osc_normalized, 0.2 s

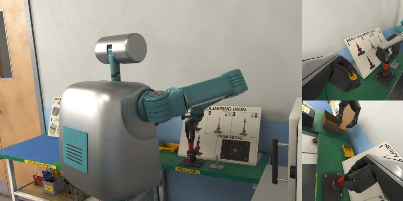R 478 -33 136, 0 0 -100, 52 85 0, 22, tips 16 27 124, 21 65 126, 4 62 125. L 416 167 199, 7 -50 -86, -100 0 -8, 21, tips 15 -29 124, 21 -65 126, 4 -65 125. Base. Camera -626 -941 586, 67 72 -17, 72 -69 -7

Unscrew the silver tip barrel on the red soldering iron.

[-0.001, 0.000, -0.001, -0.004, 0.004, -0.318, 0.48, -0.001, -0.014, 0.000, 0.000, 0.014, 0.001, 0.000, 0.010, 0.000, 0.000, 0.000, 0.000, 0.000, 0.000, 0.000, 0.56, 0.000, 0.000, 0.000, 0.000, 0.000, 0.000, 0.000, 0.000, 0.000, 0.000, 0.000, 0.000]
